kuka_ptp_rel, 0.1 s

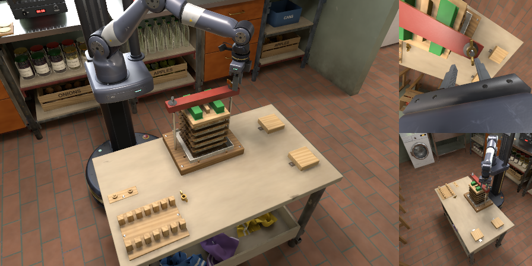R joints -45 55 45 1 81 2, 488 434 346, -1 1 -100, -68 73 1, 44. Torso joints 583. Base. Camera 1335 -140 1055, -64 31 -70, 42 91 1

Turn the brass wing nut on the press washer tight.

PTP_REL {A1 -0.49, A2 -0.97, A3 1.80, A4 0.01, A5 -0.87, A6 3.68}
GRIP(36.4)
